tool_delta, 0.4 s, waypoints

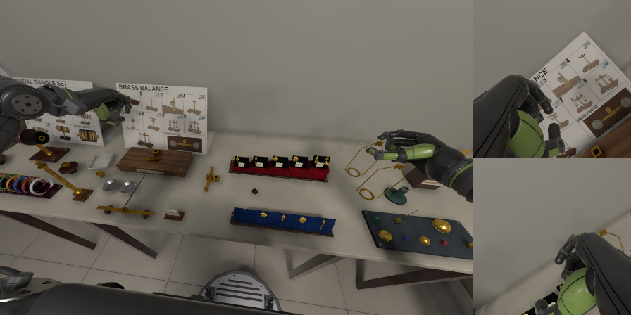R 344 263 296, -69 38 61, 67 3 74, 36, tips 16 9 118, 16 76 108, 6 44 74, -10 40 66, -21 40 60. L -355 283 443, 11 93 36, -27 37 -89, 6, tips 18 -32 106, 18 -63 108, 6 -43 74, -10 -40 66, -22 -40 59. Base. Camera 553, 0 73 68, 100 0 0

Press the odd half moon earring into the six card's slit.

R480467518523473499479t501517488i501489500m500500500r500500500l500500500 L500500500500500500501t500500500i500500500m500500500r500500499l501500499 B500500500
